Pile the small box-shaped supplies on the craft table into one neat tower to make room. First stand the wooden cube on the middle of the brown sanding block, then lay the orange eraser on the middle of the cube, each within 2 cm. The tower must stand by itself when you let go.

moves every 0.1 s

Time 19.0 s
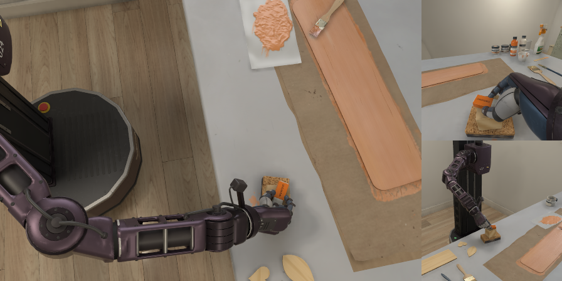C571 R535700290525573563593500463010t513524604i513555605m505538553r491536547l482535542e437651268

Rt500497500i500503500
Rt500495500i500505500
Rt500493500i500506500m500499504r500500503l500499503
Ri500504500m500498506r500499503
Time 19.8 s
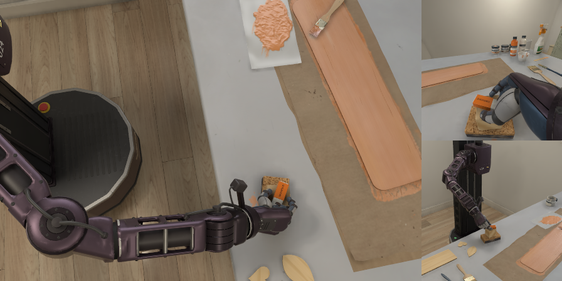C571 R535700290525573563593500463020t512517604i513562605m505536560r491535553l481533547e437652268

Rr500500502
Rm500500501
Rr500500501l501500501
R498495499t500494500i500506500l501500501
R497489496r500499501l500500501
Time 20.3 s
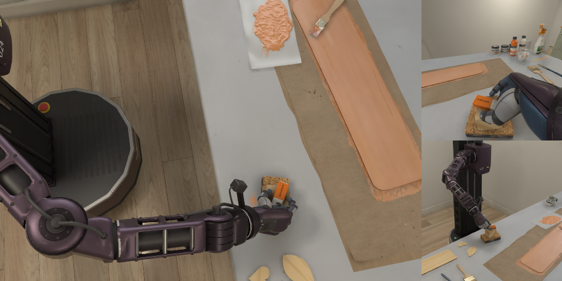C571 R535700290525573563593500463021t512516604i513563605m505536562r491534555l482533548e437651268

R495480491501500500500t500488500i500511500l500500502
R492473486502500499500t500480500i500520500
R490467480503500498500t500479499i500520499
R488465477504500498500i500514498
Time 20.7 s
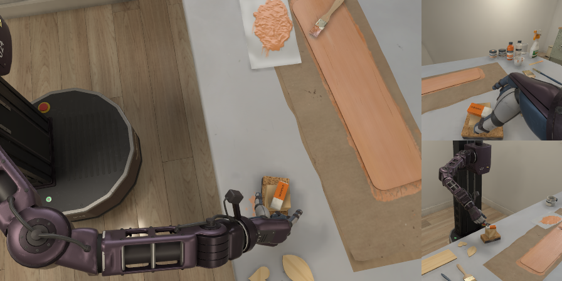C571 R532689283527571565593500462055t512493604i513586605m505536562r491534555l482533550e433648264

R489465477504500499500
R490470480503500499500i500502499
R492475485
R494481489
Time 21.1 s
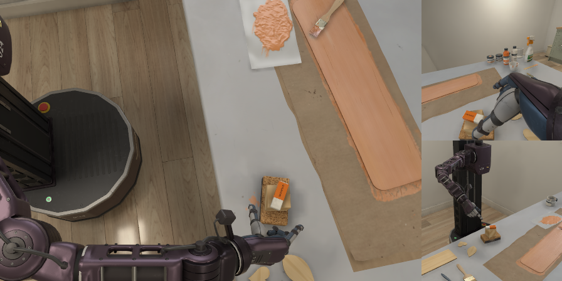C571 R529677275528568568593500462059t512490603i513586605m505536562r491534555l482533550e428645260

R496487494
hold
hold
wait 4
R499499502
